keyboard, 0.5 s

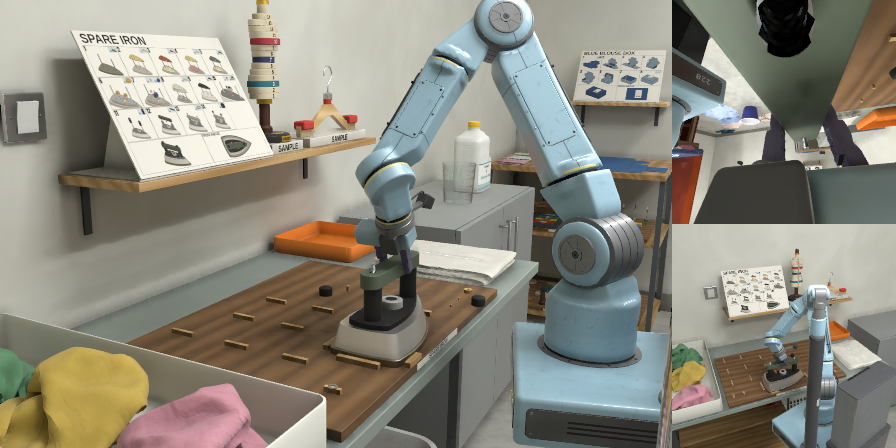R 125 354 1238, 22 90 37, -87 1 50, 35. Base. Camera 513, 0 22 98, 100 0 0

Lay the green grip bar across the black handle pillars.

> f2 z11
